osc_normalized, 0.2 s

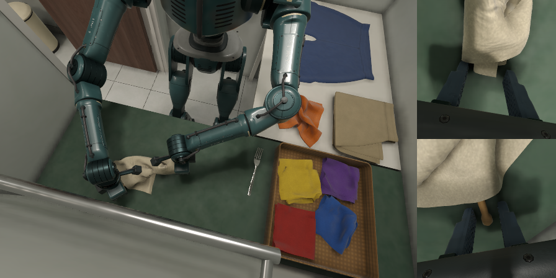R 608 -216 797, 13 -12 -98, 71 71 1, 29. L 477 0 798, 0 0 -100, -98 -22 0, 45. Base. Camera 638 89 1530, -36 -2 -93, -17 99 5

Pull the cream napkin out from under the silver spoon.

[0.000, 0.000, 0.000, 0.000, 0.000, 0.000, 0.54, 0.000, 0.000, 0.000, 0.000, 0.000, 0.000, 0.18, 0.000, 0.000, 0.000]
